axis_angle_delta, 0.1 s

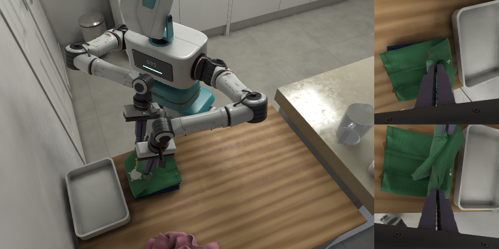R 402 106 986, 33 1 -94, 76 -59 26, 4. L 484 211 986, 12 -27 -96, 76 -59 26, 4. Base. Camera 877 655 1952, -52 -35 -78, -54 84 -2

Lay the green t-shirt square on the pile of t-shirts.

right position: -1.7 1.3 -2.2; rotation: 0.31 0.65 0.70 0.1; gripper: 0.0
left position: -1.7 1.3 -2.2; rotation: 0.43 0.90 -0.07 0.2; gripper: 0.6
base: 0.0 0.0 0.0
